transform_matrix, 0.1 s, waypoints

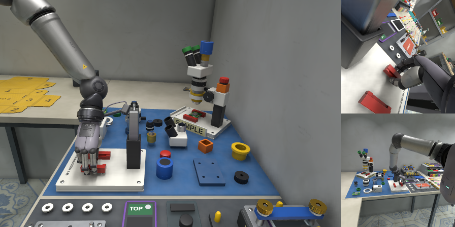R 275 -490 39, 0 1 -100, -96 -28 0, 14, tips 12 26 104, 20 53 105, 5 53 105, -9 36 47. Base. Camera -130 -769 413, 89 19 -42, 24 -97 7
matrix: 0.285 -0.959 0.001 0.275 -0.959 -0.285 0.008 -0.490 -0.007 -0.003 -1.000 0.039; gripper: 0.014; thumb: 0.012 0.026 0.104; index: 0.020 0.053 0.105; middle: 0.005 0.053 0.105; ring: -0.009 0.036 0.047
base: 0.000 0.000 0.000

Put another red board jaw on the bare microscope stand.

matrix: 0.293 -0.956 0.002 0.276 -0.956 -0.293 0.007 -0.490 -0.006 -0.004 -1.000 0.033; gripper: 0.000; thumb: 0.013 0.036 0.101; index: 0.019 0.046 0.103; middle: 0.005 0.047 0.103
